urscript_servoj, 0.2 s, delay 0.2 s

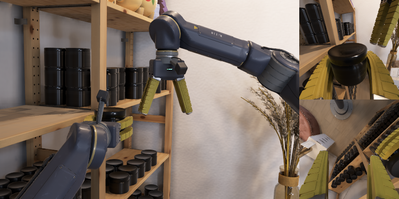R joints 127 8 -96 64 -105 133 -146, 585 0 1412, 0 0 -100, 41 91 0, 104. L joints 71 48 -44 118 -134 46 17, 660 135 1383, 71 -70 0, -70 -71 0, 83. Camera -64 588 1559, 77 -63 -12, -63 -78 2
servoj([2.2245, 0.1361, -1.6726, 1.1181, -1.8357, 2.3294, -2.5444]) # right
rq_move(14) # right
servoj([1.2377, 0.8306, -0.7718, 2.0602, -2.3404, 0.7964, 0.2947]) # left
rq_move(64) # left

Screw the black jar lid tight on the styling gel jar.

servoj([2.1808, 0.0521, -1.6656, 1.0547, -1.8368, 2.2876, -2.5033]) # right
servoj([1.1192, 0.8613, -0.8333, 2.0174, -1.6708, 0.5452, -0.2759]) # left
rq_move(110) # left
